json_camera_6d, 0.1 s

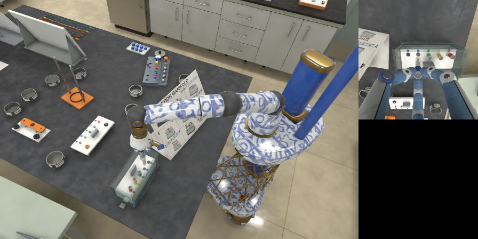R -156 146 1031, -4 63 78, -82 42 -39, 10, tips 0 -13 146, 11 6 146, -11 6 146. Base. Camera 1924, 4 -63 -78
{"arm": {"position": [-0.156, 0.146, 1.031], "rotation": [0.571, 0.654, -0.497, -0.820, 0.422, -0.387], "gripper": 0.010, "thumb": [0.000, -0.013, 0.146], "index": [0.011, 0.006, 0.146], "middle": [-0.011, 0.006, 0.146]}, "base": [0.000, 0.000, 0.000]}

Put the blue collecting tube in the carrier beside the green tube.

{"arm": {"position": [-0.158, 0.164, 1.052], "rotation": [0.571, 0.655, -0.495, -0.820, 0.421, -0.389], "gripper": 0.000, "thumb": [0.000, 0.000, 0.139], "index": [-0.003, -0.005, 0.137], "middle": [0.002, -0.002, 0.137]}, "base": [0.000, 0.000, 0.000]}
